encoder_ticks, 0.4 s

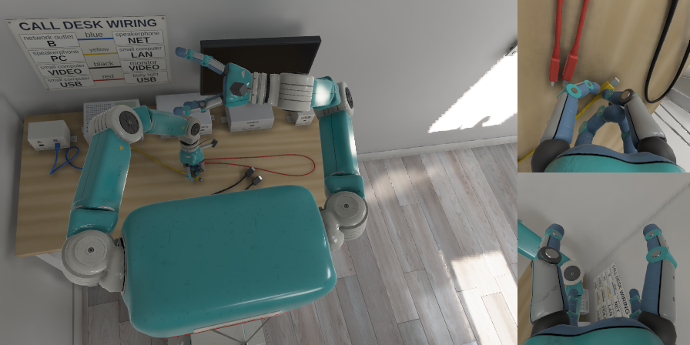R joints 84 31 -20 128 66 -64 134, 304 50 630, 27 96 -7, 96 -27 -4, 126, tips 0 -73 123, 72 0 123, 0 72 123, -72 0 123. L joints 93 10 -124 67 -40 54 -71, 395 29 22, -35 -5 -94, -44 -87 21, 0, tips 0 5 122, 16 0 123, 0 17 79, -20 0 123. Torso joints 483. Base. Camera -165 91 1196, 40 -22 -89, -21 -97 15
3004,2395,1820,3505,2802,1316,3571,126,0,-73,123,72,0,123,0,72,123,-72,0,123,3109,2163,642,2807,1595,2662,1241,0,0,5,122,16,0,123,0,17,79,-20,0,123,483,0,0,2048

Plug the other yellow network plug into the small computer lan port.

3004,2396,1821,3505,2803,1316,3571,126,0,-73,123,72,0,123,0,72,123,-72,0,123,3043,2271,697,2879,1609,2554,1121,0,0,27,122,16,0,123,0,17,79,-19,0,123,482,0,0,2048
